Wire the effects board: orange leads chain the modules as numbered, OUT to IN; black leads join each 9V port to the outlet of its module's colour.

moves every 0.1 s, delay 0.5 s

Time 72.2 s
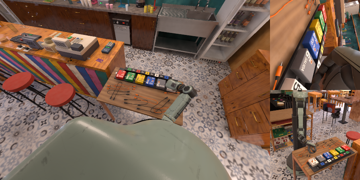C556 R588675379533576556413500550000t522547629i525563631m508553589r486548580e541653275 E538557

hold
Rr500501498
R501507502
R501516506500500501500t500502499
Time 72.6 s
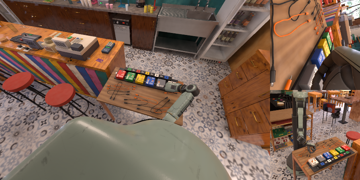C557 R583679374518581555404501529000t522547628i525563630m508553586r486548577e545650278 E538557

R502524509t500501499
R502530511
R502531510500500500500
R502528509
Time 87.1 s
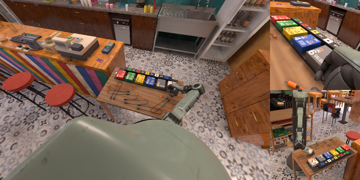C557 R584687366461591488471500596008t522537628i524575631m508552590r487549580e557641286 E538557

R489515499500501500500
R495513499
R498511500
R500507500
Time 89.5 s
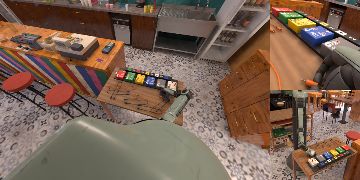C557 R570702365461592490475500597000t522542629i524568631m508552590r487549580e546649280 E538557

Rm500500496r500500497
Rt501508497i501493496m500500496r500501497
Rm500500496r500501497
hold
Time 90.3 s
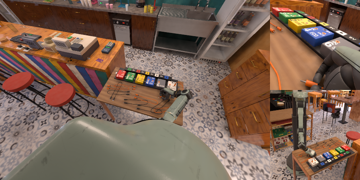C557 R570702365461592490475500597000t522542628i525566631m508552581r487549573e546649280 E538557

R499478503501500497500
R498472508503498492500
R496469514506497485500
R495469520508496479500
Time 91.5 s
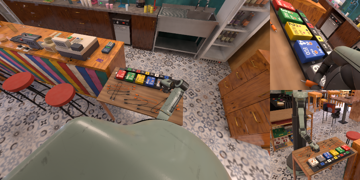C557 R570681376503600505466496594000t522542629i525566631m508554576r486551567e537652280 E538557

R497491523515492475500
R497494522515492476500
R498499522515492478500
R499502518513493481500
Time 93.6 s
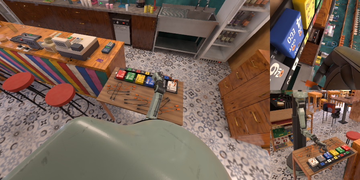C557 R569670406569537562435494575000t522542629i525566631m508554576r486551567e521659269 E538557

R500507499
R500504500
hold
hold
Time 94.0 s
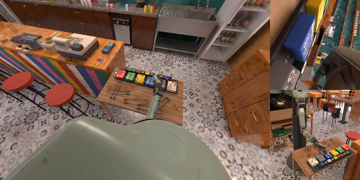C557 R569678406569536563434494575000t522542629i525566631m508554576r486551567e521659268 E538557

hold
hold
hold
hold
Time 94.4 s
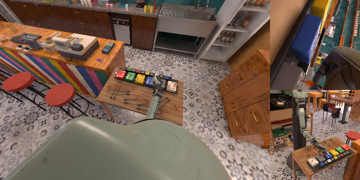C556 R569681406569535563434494575000t522542629i525567631m508554576r486551567e521659267 E538557

hold
hold
hold
hold
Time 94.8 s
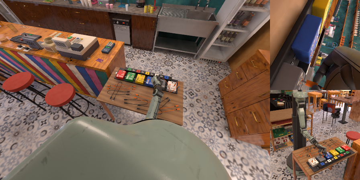C556 R569681406569536563434494575000t522542629i525567631m508554576r486551567e521659267 E538557

Rt503514493i503487492m500499501r500500502
Rt504522487i505479486m500499502
Rt504525485i505476483m500500501r500500501
R500503500m500501499r500500499
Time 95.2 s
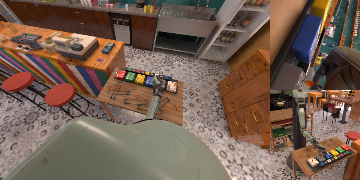C556 R569681406569536563434494575000t522542629i525567631m508554576r486551567e521659268 E538557

R500504500t505525485
R500507499
R500511499
R500514499
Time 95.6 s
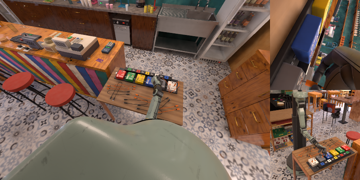C556 R569681406569536563434494575000t522543628i526567631m508553577r486551569e521659268 E538557

R500514499
R500515499
R500516500
R500513500
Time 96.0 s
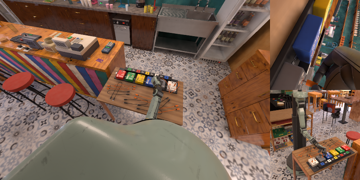C556 R569682406569535563434494575000t521543628i525566631m508554576r486551568e521659268 E538557

hold
hold
hold
R500509499t503513493i503486492
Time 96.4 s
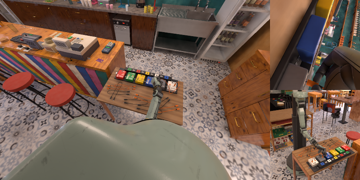C556 R569684406569535563435494575000t520544628i525567631m508554576r486551568e521659268 E538557

R500507499t500501500i500499500
R500504499t500499500i500501500
R500501499
R501498501t501498500i500500499
hold
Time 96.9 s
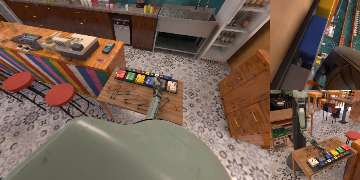C556 R569685406569535563435493575000t520544628i525567631m508554576r486551568e521659268 E538557

Rt500494500i499504500m500500501r500500501
Rt501491500i499510499m500499506r500498506
Rt501491502i498513499m500500507r500499506
Rt501495500i499507499m500500507r500499507
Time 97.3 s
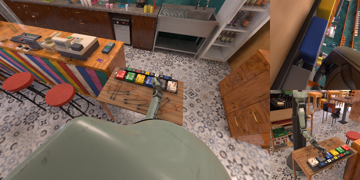C557 R569685405569536563434494575000t520543628i524569632m508554576r486551568e520659267 E538557

Rt501499500m500500507r500499506
Ri500498500m500499506r500499505
Rt501501500r500499503
hold
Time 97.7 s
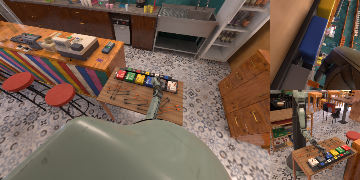C557 R569685405569536563434494575010t521536628i524575631m508553580r487550571e521659267 E538557

R499499499i500501500m500500501r500500501
R497497497i500501500
R493491496499500501500t500499500
R489483495497501504500t500499500
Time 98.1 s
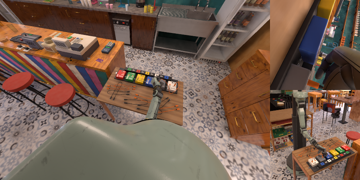C557 R569685405569536563434494575014t522533629i523580630m508553588r487549578e521659267 E538557

R488476494494503507500
R490470494491505511500
R491468493488506514500
R488475485486506516500
R485485476485505518500
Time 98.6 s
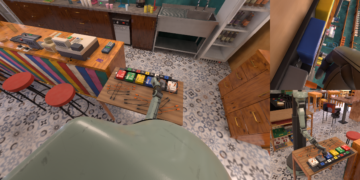C557 R567683404569537563434494575014t522534629i523580630m508553589r487549580e520660266 E538557

R480495467485503520500
R476505458485502522500
R474511453485502523500
R473513452484502524500
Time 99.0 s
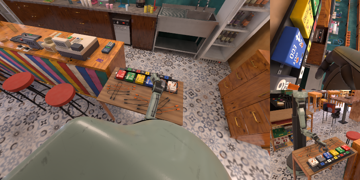C557 R562672401565554553440495580014t522533629i523580630m508553589r487549580e520659269 E538557

R473514452484502524500
R473515451484502524500
R474515452485501524500
R474515452485501524500
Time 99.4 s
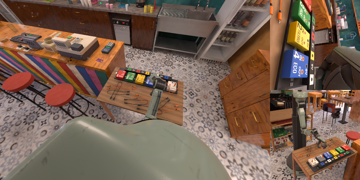C557 R553670386548581534446496584014t522533629i523580630m508553589r487549580e520659269 E538557

R474515453485501524500
R475514455486501523500
R480512464489500518500
R487509476492500513500
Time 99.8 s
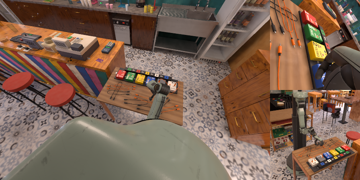C557 R540677363517598513450498587014t522533629i523580630m508553589r487549580e520660262 E538557

R493505487495500508500
hold
hold
hold
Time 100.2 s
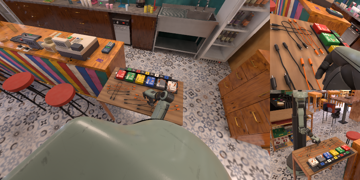C557 R528683342483598492452499588014t522533629i523580630m508553589r487549580e517662254 E538557

R496503499
R492507498500500501500
R486513497499500502500
R482517496498500503500
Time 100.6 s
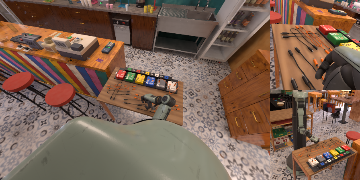C557 R524685334471594484453500588015t522533629i523580630m508553589r487549580e516662251 E538557

R480520495498501504500
R480520495499501504500
R484518495
R490515497500500501500
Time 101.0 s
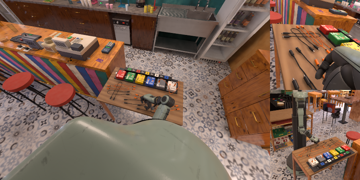C557 R522686334470594484453500588015t522533629i523580630m508553589r487549580e515662249 E538557

R496513499500500501500
R499511500
R500507500
R500504500
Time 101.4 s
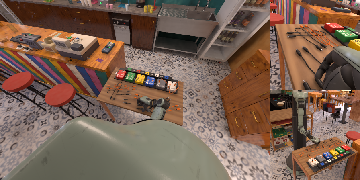C557 R513695332465592482453500588015t522533629i523580630m508553589r487549580e512662244 E538557

R500502500
hold
Rm499499500
hold
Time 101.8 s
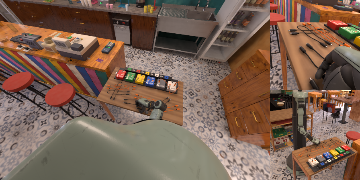C557 R510701331464591481453500588015t522533629i523580630m508553589r487549580e511662242 E538557

Ri500499500
hold
Rm500500501
Ri499500501
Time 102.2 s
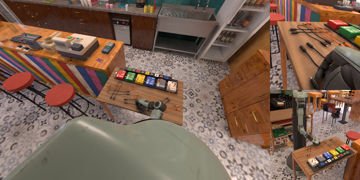C556 R510702331464592482453499588014t522533629i523580630m508553589r487549580e510662241 E538557

hold
hold
Rm501501500
Rt500501500i500498500
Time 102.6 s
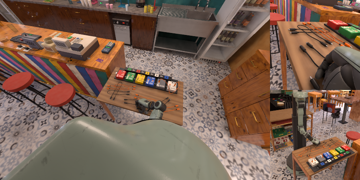C556 R510702331464592482453499588014t522533629i523580630m507552589r487549580e510662241 E538557

Rt500504500i501495499
Rt500505500i501494499
Ri501495500
Ri500495500
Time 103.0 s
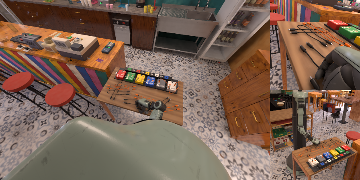C556 R510702331464592482453499588014t522533629i523580631m507552590r487549580e510662241 E538557

Ri500495500
Rt500502500i500495500
Rt500503500i501495500
Rt500499500i500499500
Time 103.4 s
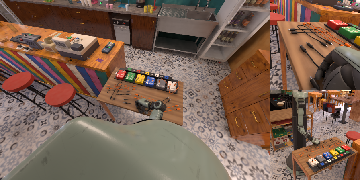C556 R510702331464592482453499588009t522536629i524576630m508553590r487549580e510662241 E538557

Rt500501499i500498499m499500499r500500499
Rt501504498i501497498m500499496r500500496
Rt501506497i501495497
Rm500500496r500500496
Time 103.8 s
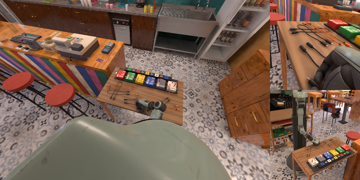C557 R510702331464592482453499588004t522538629i524570631m508553590r487549580e510662241 E538557

Rt501506498i501494497m500500496r500500497
Rt500506499i501494498m500500496r500500497
Rm500500496r500501497
Rm500500496r500501497
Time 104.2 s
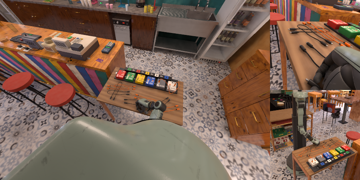C557 R510702331464592481453500588002t522539628i525568630m508553588r487549578e510662241 E538557

Rt501506498i501494497m500500496r500501497
Rm500500496r500501497
R500499500i501493497m500501497r500501497
R500495500r500501498
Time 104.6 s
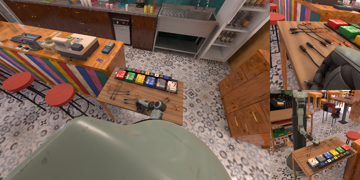C557 R510702331464592481453500588000t523541628i525567630m508552583r487549574e510662241 E538557

R502489500500501499500t501505498i501495497m500502499r500501498
R505484499500501496500t501502499i501497498m500501499r500501499
R511480498500503491500m500500501r500500501
R517478497501505486500
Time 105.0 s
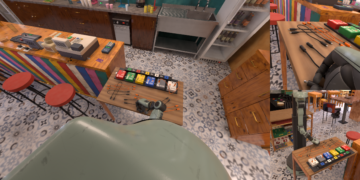C557 R510702331464592481453500588000t522542628i525567630m508552578r487550570e510662241 E538557

R524478495501508481500t500504499i500496498
R530479495500510476500t500505498i500496497
R534479495499513474500i501495497m500500499r500500499
R536478495500516474500t501506497i501494496
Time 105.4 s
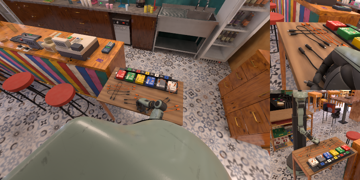C557 R512697331467593482454501589000t522541628i525566631m508554576r486552567e510662241 E538557

R537477495501517474500
R538476495501518475500
R539475496500518475500t501508497i501492496r500501500
R539473498499518475500
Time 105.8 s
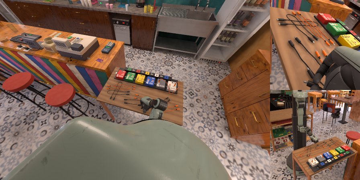C556 R523688330492599486466511594000t522541628i525566631m508554577r487551569e509662239 E538557

R536471499498515477500
R534468500497512478500
R532465502496510479500
R530463503496509481500
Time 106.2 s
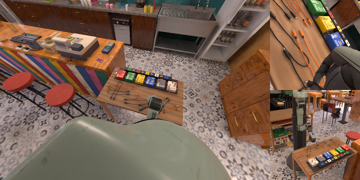C556 R541678327525596485497517599000t522541628i525566631m508554576r487551568e509662237 E538557

R527461504496507482500
R524459505497505483500
R519457506498503484500
R515454507499501485500
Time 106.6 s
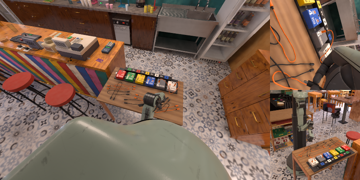C557 R558664326551582474526514596000t522542628i525566631m508554576r487552568e512662244 E538557

R512453508499500487500
R510453508499500488500
R508452508499500489500
R505451508499500491500
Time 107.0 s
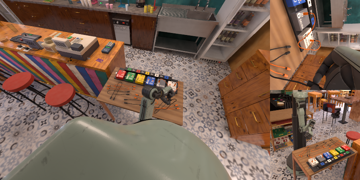C557 R571646327567565464539509591000t522542628i525566631m508554576r487552568e514661257 E538557

R503451509498500494500
R501451509498500496500
R500454508499500497500
R500459506499500497500
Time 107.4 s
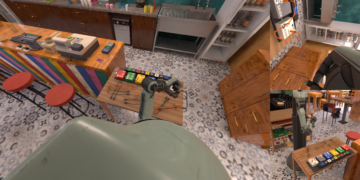C557 R577625330578550463541502591000t522542628i525566631m508554576r487552568e515659270 E538557

R501470504499500497500
R501481503
R500490501t501507498
Rt501504499i501494497
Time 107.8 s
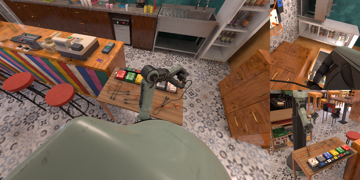C557 R579603334583542462542500591000t522542628i525566631m508554576r487552568e516651289 E538557

Rt501503499i501496497r500499500
Rm500500501r500499501
Rm500500502r500499502
Ri501496498
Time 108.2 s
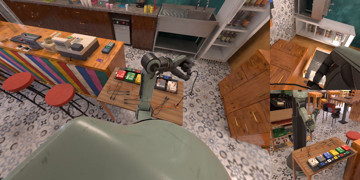C557 R579589336584538462541499591000t522542628i525566631m508554576r487552568e517644302 E538557

hold
hold
hold
hold
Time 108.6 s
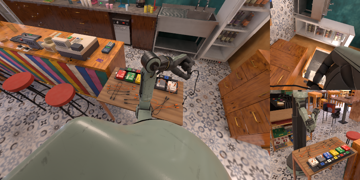C557 R579588336584538462541499591000t523542629i525566631m508554576r487551568e517643303 E538557

hold
hold
hold
hold
